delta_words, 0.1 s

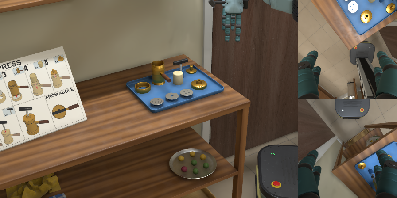R 323 733 1873, 0 100 0, -17 0 -99, 112, tips 19 -66 131, 19 66 131, -19 66 131, -19 -66 131. L 282 641 1542, 0 100 0, 17 0 99, 112, tips 19 66 131, 19 -66 131, -19 -66 131, -19 66 131. Base. Camera 948, -2 51 86, 100 5 0

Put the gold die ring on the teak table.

R right 0 L right 0 B489549439
